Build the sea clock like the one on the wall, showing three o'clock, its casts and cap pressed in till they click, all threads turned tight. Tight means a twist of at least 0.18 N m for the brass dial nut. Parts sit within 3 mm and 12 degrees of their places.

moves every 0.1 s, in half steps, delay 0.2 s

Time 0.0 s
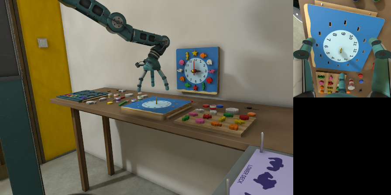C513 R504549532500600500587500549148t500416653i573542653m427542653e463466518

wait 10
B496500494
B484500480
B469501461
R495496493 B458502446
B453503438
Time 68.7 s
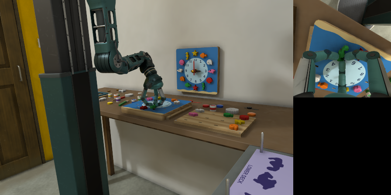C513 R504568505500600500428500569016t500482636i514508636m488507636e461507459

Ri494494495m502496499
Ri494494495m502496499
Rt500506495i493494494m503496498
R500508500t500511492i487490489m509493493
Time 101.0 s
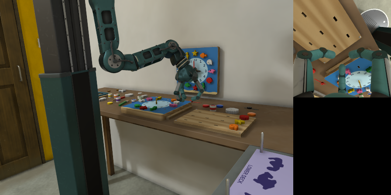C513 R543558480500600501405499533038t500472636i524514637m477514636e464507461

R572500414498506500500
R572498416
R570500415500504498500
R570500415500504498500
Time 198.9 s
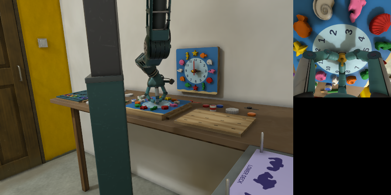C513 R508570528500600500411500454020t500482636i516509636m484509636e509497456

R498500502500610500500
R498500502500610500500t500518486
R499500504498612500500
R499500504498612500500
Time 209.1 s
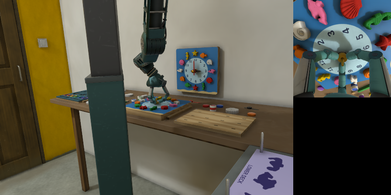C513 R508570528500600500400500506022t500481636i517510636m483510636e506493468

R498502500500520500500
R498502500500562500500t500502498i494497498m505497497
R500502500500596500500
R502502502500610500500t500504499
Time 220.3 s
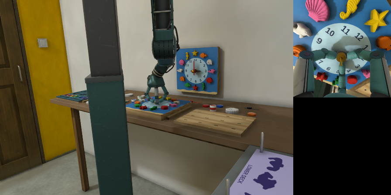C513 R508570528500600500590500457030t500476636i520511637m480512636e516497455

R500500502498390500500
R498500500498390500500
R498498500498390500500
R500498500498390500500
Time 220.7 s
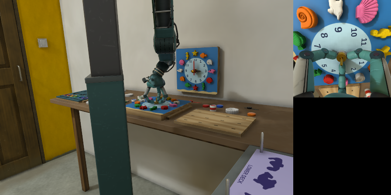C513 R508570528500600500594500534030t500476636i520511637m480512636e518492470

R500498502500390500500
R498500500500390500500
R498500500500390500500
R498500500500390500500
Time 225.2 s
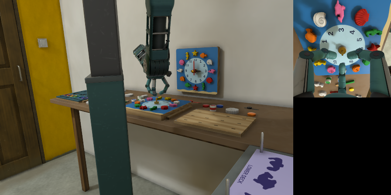C513 R508559528500600500404500471030t500476636i520511637m480512636e508513460

R520494497500502500500i501500500
R542488494
R573490487500506500500
R596496482500508500500
R610498481500508500500
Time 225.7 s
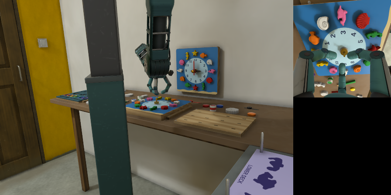C513 R512558528500600500404500472030t500476636i520512637m480512636e509514459

R612500481500508500500
R612500481500508498500
R612500481500510498500
R610500481500508498500
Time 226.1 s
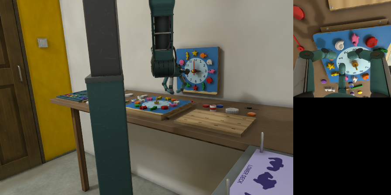C513 R533558524499600500403499477030t500476636i520512637m480512636e515515456

R612500481502508498500
R612500481502508498500
R612500481500510498500
R610500481500508498500
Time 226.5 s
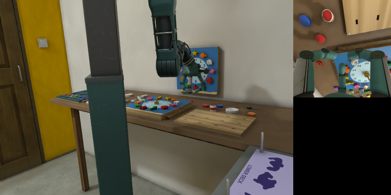C513 R557558520499600500401499483030t500476636i520512637m480512636e520514456

R610500481500508498500
R612500481500508498500
R612498481500510500500
R612498481500510498500
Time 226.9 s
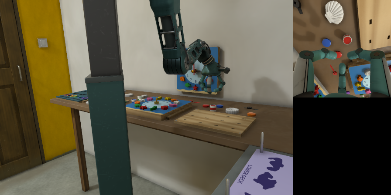C513 R580558516500600500401500490030t500476636i520512637m480512636e529512459

R610500481502508498500
R610500481502508498500
R607502482500508498500
R587512485500508498500
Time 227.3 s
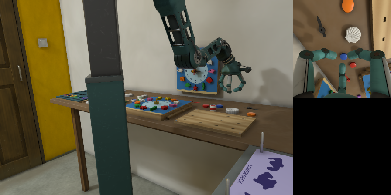C513 R604558512500600500400500496030t500476636i520512637m480512636e541508464

R563526489
R538544494
R518556497
R504554499
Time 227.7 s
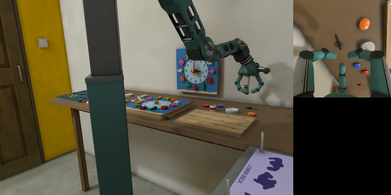C513 R622560509500600500400500501030t500476636i520512637m480512636e553500468

R500544500
R500526500
R500512500500502500500
hold
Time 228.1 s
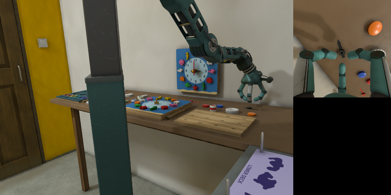C513 R625571508500600500400500501030t500476636i520512637m480512636e556498469

hold
hold
R499516504
R497530507
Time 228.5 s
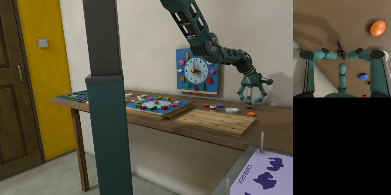C513 R625572508500600500400500502030t500476636i520512637m480512636e557497469

R497532507
R501524504
R500514502
hold
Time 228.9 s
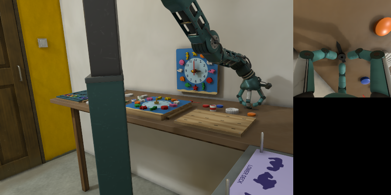C513 R624578510500600500400500502030t500476636i520512637m480512636e559495471

hold
Rt500503501i497499500m502499501
Rt500508501i493496500m507496501
Rt500501500i498499499m501499500
Rt500503498i496498497m504498497
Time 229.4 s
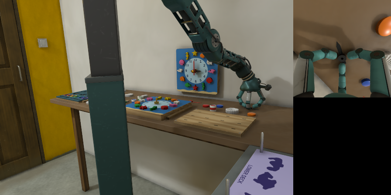C513 R624579510500600500400500502030t500477636i520512637m480511636e560494472

Rt500503500i497498500m503498500
Rt500504500
Rt500504500m503498501
Rt500500499i499500499m501500499
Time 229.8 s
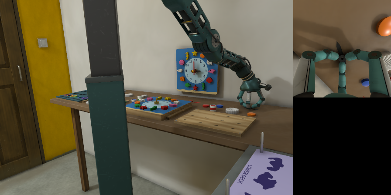C513 R624579510500600500400500502019t500482636i515509635m485509635e560494472

Rt500502498i497498497m503498497
Rm504498496
R500500498t500503499i495497497m505497497
R500492498
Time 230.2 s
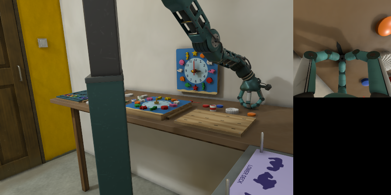C513 R624579510500600500400500502017t500483636i514508636m486508636e560494472

R500484500t500503499i494497497m505497497
R500470502i495497497
R500458500
R498434500
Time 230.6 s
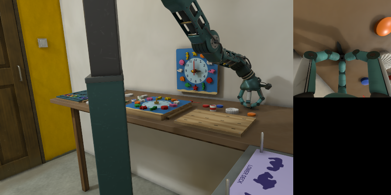C513 R624577510500600500400500502016t500483636i514508636m486508636e559495471

R494416501
R472418504500498500500
R445438508t500504497i494497496m506497496
R417466512500498500500i493496496
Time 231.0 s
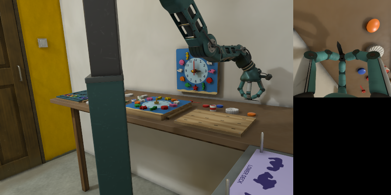C513 R624564510500600500400500502016t500483636i514508636m486508636e555499469

R399486517500496500500t500505497i493496495m507496496
R390498519498496502500
R390500519
R391502516500498502500
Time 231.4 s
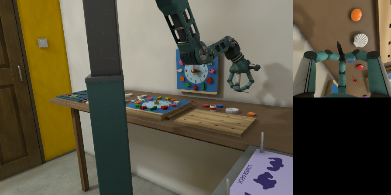C513 R609556512501600501400501500016t500483636i514508636m486508636e544506465

R393502516500496500500
R392502518
R392500518500496502500
R392500518
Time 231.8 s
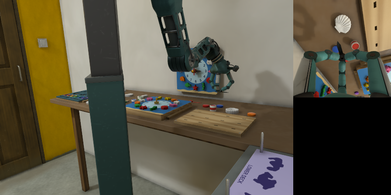C513 R586556516501600500400501498016t500484636i514508636m486508636e531511461

R391502516498496502500
R392500518
R392500518500498502500
R392500518500496502500
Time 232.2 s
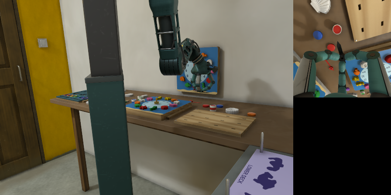C513 R563556519501600500400501495016t500484636i514508636m486508636e522514458

R393502516
R391500516500496502500
R392500518
R392500518500498502500
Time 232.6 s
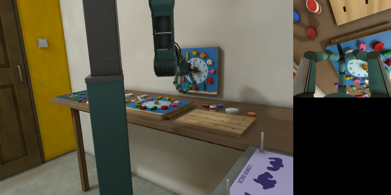C513 R540556523501600500400501493016t500484636i514508636m486508636e516514458

R395500518500498502500
R413504513
R433508510498498502500
R458516506
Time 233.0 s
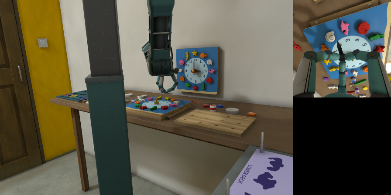C513 R518556527501600501400501491016t500484636i514508636m486508636e510513461

R480520503500498500500
R494516501
R498508500
hold
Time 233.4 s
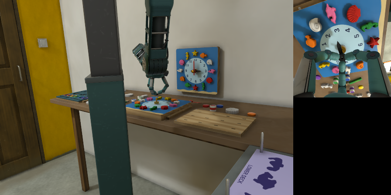C513 R508559528500600500400500490016t500484636i514508636m486508636e507512463

hold
hold
R500506502
R502512502
R502514500
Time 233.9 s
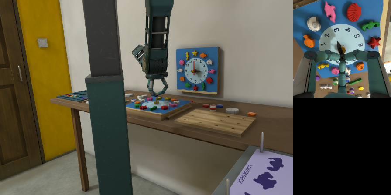C513 R507560528500600500400500490016t500484636i514508636m486508636e507512463

R500512500
R500508500
R500502500500500502500
hold
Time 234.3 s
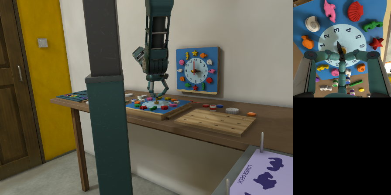C513 R508562528500600500400500490016t500484636i514508636m486508636e507512463

hold
hold
hold
R500510500
R500520500
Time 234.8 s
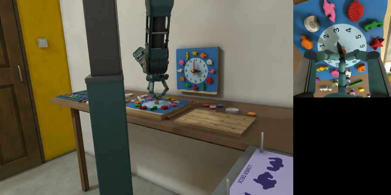C513 R508563528500600500400500490016t500484636i514508636m486508636e507512463

R500522500
R500516500
R500508500
hold
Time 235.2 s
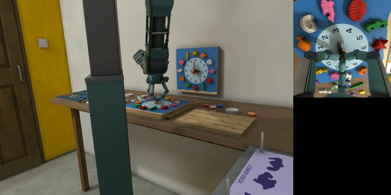C513 R508566528500600500400500490016t500484636i514508636m486508636e507512463

hold
R500504500
R500506500t500503498i494496496m506498496
Rt500501500i498499499m502499499
Rt500499500i501500500m499500500
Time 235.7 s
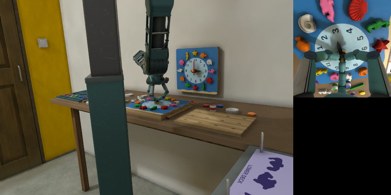C513 R508567528500600500400500490016t500484636i514508636m486508636e507512463

Rt500498500i501501500m499501500
Rt500497500i502501500m498501500
Rt500496500i504502500m495503500
Rt500496500i504502500
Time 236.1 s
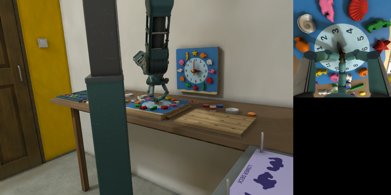C513 R508568528500600500400500490017t500483636i515508636m486508636e507512463

hold
hold
hold
R500496500
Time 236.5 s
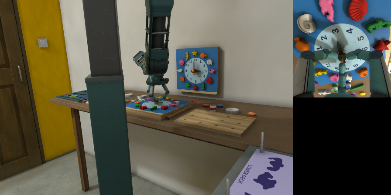C513 R508568528500600500400500490027t500478636i518511636m481511636e507512463

R500478500
R502460500t500498500i502501500m498501500
R508454497
R519460495500498500500
